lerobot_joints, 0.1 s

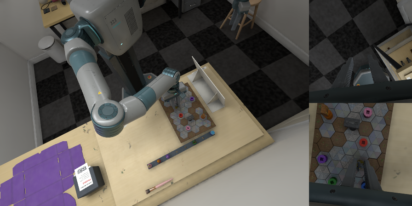R joints 94 26 -115 118 -109 74 -57, 536 -110 890, 19 -9 -98, -44 -90 0, 20. L joints 110 76 -118 103 93 -80 65, 519 538 977, 1 -1 -100, 64 -77 1, 42. Torso joints 743. Base. Camera 720 -365 1700, -34 22 -91, 77 63 -14
{"right_j1.pos": 94.5, "right_j2.pos": 25.8, "right_j3.pos": -115.0, "right_j4.pos": 118.4, "right_j5.pos": -108.8, "right_j6.pos": 74.0, "right_j7.pos": -56.8, "right_grip.pos": 16, "left_j1.pos": 110.2, "left_j2.pos": 76.1, "left_j3.pos": -117.8, "left_j4.pos": 102.5, "left_j5.pos": 93.0, "left_j6.pos": -80.4, "left_j7.pos": 64.8, "left_grip.pos": 33, "t1.pos": 743.4, "forward.pos": 0.0, "left.pos": 0.0, "turn_left.pos": 0.0}

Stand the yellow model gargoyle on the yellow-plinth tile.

{"right_j1.pos": 94.3, "right_j2.pos": 25.8, "right_j3.pos": -115.1, "right_j4.pos": 118.3, "right_j5.pos": -109.0, "right_j6.pos": 73.9, "right_j7.pos": -56.8, "right_grip.pos": 0, "left_j1.pos": 110.2, "left_j2.pos": 76.1, "left_j3.pos": -117.8, "left_j4.pos": 102.4, "left_j5.pos": 93.0, "left_j6.pos": -80.4, "left_j7.pos": 64.8, "left_grip.pos": 33, "t1.pos": 743.2, "forward.pos": 0.0, "left.pos": 0.0, "turn_left.pos": 0.0}
